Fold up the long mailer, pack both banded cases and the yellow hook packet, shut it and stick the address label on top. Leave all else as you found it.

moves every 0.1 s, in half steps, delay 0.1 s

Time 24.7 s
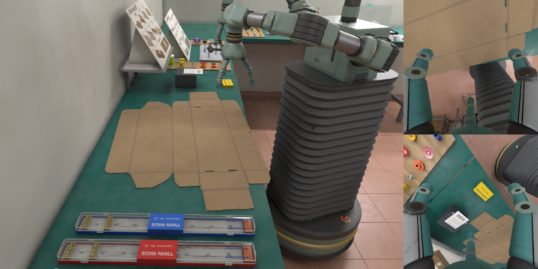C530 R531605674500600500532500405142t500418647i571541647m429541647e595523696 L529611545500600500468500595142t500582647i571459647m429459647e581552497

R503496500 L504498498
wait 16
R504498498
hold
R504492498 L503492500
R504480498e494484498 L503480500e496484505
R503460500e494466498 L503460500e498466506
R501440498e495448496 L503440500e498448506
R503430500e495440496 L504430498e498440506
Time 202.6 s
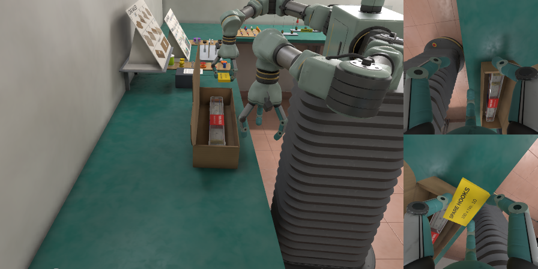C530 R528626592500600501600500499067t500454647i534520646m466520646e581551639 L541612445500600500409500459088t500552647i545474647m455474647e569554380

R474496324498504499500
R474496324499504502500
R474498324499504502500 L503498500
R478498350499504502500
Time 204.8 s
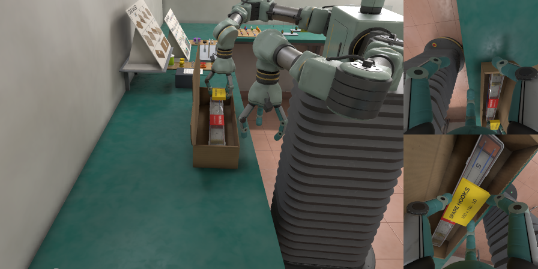C530 R520629549500600500600500495067t500454647i534520646m466520646e553554610 L541612444500600500409500459088t500552647i545474647m455474647e569554380

R499572502
R503552500
R504530501
R503514500
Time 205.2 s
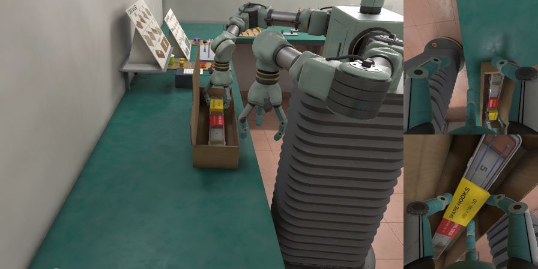C530 R519641549500600500600500495067t500454647i534520646m466520646e552562609 L541612444500600500409500459088t500552647i545474647m455474647e569554380

hold
R502500501
hold
hold
Rt500504499i500498500m500498500
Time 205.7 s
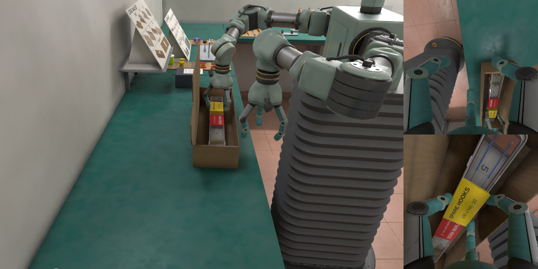C530 R519643549500600500600500495067t500454647i534520646m466520646e552564609 L541612444500600500409500459088t500552647i545474647m455474647e569554380

Rt500499500i500500501m501500500
Rt500499500i501501500m499501500
Rt500498500i503501500m497501500
Rt500497500i504502500m495501501
Rt500494500i509504500m491504501
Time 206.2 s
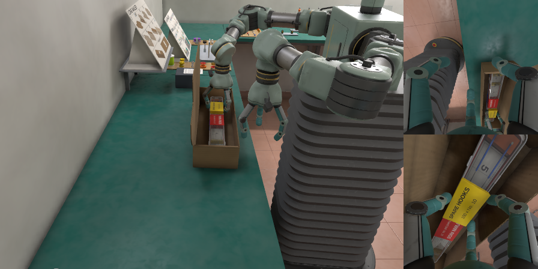C530 R519643549500600500600500495071t500451647i535522647m465521646e552564609 L541612444500600500409500459088t500552647i545474647m455474647e569554380

Rm492504500
Rt500498500i507503500
Rm497502500
Rt500501500m498501500
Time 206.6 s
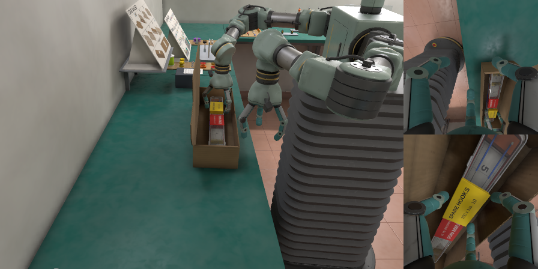C530 R519643549500600500600500495087t500447647i544525647m456525647e552564609 L541612444500600500409500459088t500552647i545474647m455474647e569554380

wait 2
R502480501
R502448501
R519414508
R552392521
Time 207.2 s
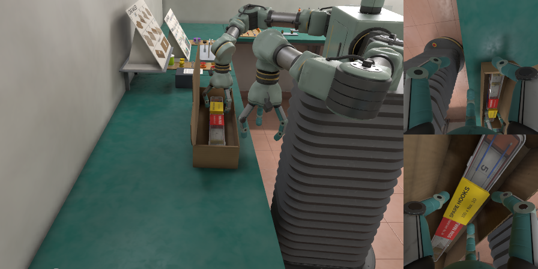C530 R519641549500600500600500495088t500447647i545526647m455526647e552562609 L541612444500600500409500459088t500552647i545474647m455474647e569554380

R594388539
R629400556
R627426555
R593454540
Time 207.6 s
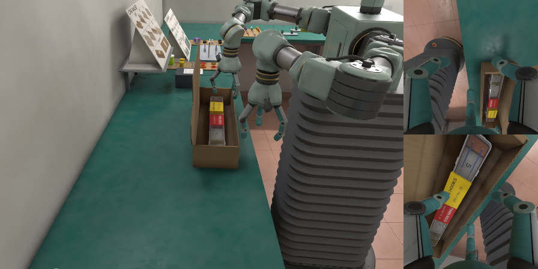C530 R529625553499600500600501495088t500447647i545526647m455526647e558552617 L541612444500600500409500459088t500552647i545474647m455474647e569554380

hold
hold
hold
hold
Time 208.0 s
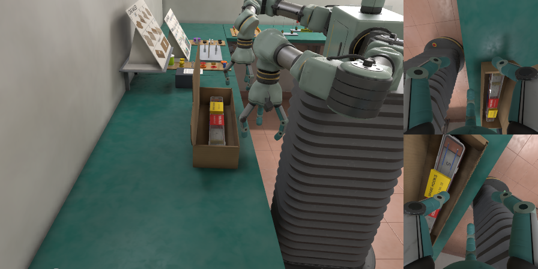C530 R541620558499600500600501495088t500447647i545526647m455526647e564549624 L541612445500600500409500459088t500552647i545474647m455474647e569554380

R504498501
B500496503
B500484510
B501471519
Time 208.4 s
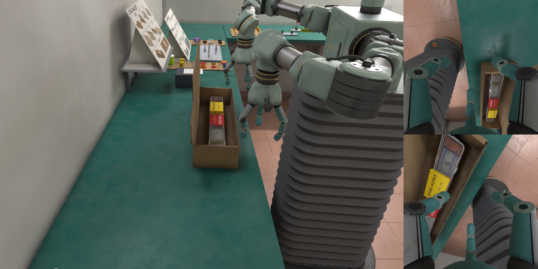C530 R541620558500600500600500496088t500447647i545526647m455526647e564549624 L541612444500600500409500459088t500552647i545474647m455474647e570554380

B502465522
B501472517
hold
hold
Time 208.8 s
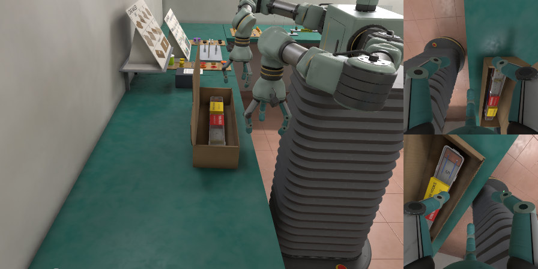C530 R539620567500600499600500501088t500447647i545526647m455526647e559549633 L545612453500600499411499454088t500552647i545474647m455474647e576554389

hold
hold
hold
hold
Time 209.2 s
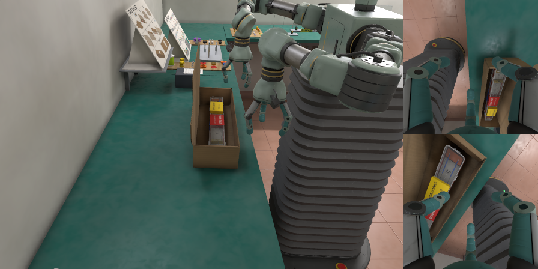C530 R539619564500600501600500501088t500447647i545526647m455526647e558549632 L546613450500600501412500453088t500552647i545474647m455474647e578555389

hold
hold
hold
hold
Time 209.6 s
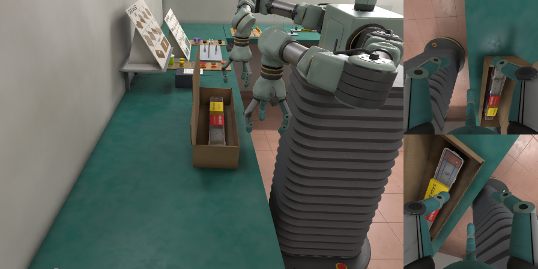C530 R539620566500600500600500501088t500447647i545526647m455526647e558549632 L545612453500600500411499454088t500552647i545474647m455474647e577554389

hold
hold
hold
R498468547481514492500t500502500i499499500m501499500 L480474499522496495500t500499500i499500500m501501500
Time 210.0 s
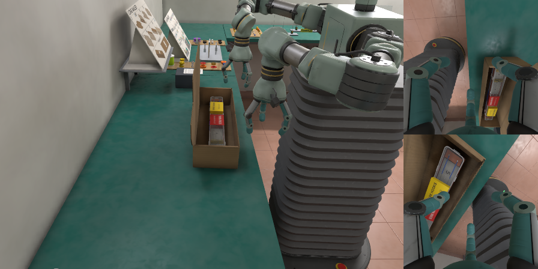C530 R539620565500600500600500501088t500447647i545526647m455526647e558549632 L546612452500600500411500454088t500552647i545474647m455474647e577554389

R496438589460530483500t500510498i491495497m509495497 L457452496546490490500t500490498i492505498m508505498
R492412629442542477500t500512496i490494495m510494495 L437432493567484487500t500488495i490506495m510506495
R490402642433548475500t500512493i489494492m511494492 L425426494577482487500t500488494i490506493m510506493
R473406637430550473500 L407428495578482488500t500493494i494503494
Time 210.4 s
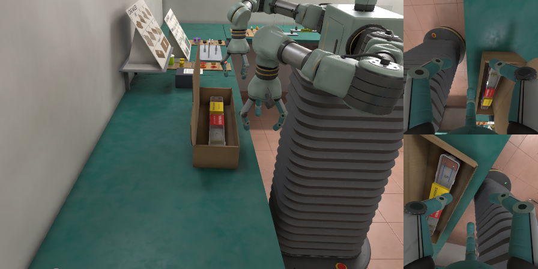C530 R538613574506599486599493491072t500456645i538522644m462522644e570550644 L541608452504599517413511451073t500544645i539478645m461478645e582555386

R448416620430550473500t500505494i496498495m504498495 L387438495578482488500t500495494i495502494m504502494
R413432594430550473500t500505498i495497499m505497499 L366454496573484489500t500495498i494503499m506503499
R381450569431548474500t500499500i499500498m501499498 L350470499567486489500t500501501i499501498m502501498
R356464547433548475500t500501500i499499499m502499499 L342482500563486488500t500499500i498501499m502501499
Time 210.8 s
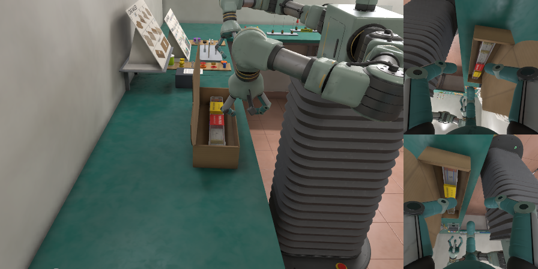C530 R532600592511586449592472472055t500464638i530518638m469518638e587555656 L526597452507584554419537454055t500535638i531482638m469482638e582559386

R341478530437546476500t500505500i492495496m508495496 L341486501559486490500t500494500i491505496m509505496
R347484519445542479500t500500499i501501500m499501500 L355490503553486491500t500501500i501499499m499499499
R362488513451538482500t500499499 L371490502546488493500t500500499i500500499m499500499
R383490509458532485500 L391492503539490493500t500503498i505497501m495497501
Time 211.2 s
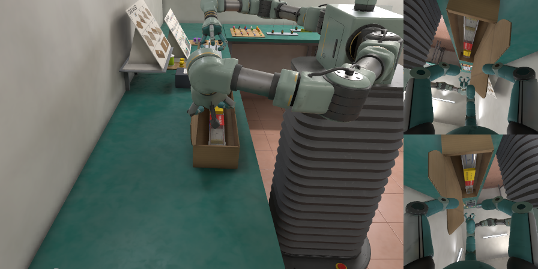C530 R509595597506562422578449465045t500467638i526515635m474515635e577560650 L502595453507562578425555463045t500532639i525485636m475485636e567563396

R419494505470524489500t500499499 L425492502528492497500
Ri501500500
R483496499 L486496502
Li501500500m499500500
